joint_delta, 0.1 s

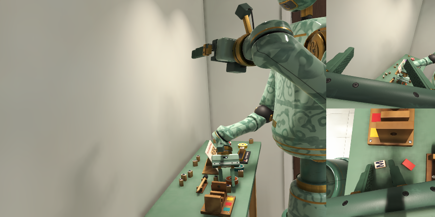R joints 16 12 -47 85 67 -77 -33, 335 17 30, -2 55 -84, 100 4 0, 34. L joints -2 55 42 112 -74 89 -82, 362 366 549, 48 -88 -7, -87 -45 -20, 110. Torso joints 485. Base. Camera 385 1116 553, 17 -97 -17, -98 -15 -9

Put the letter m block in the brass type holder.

R500500500501500499501466 B500500500
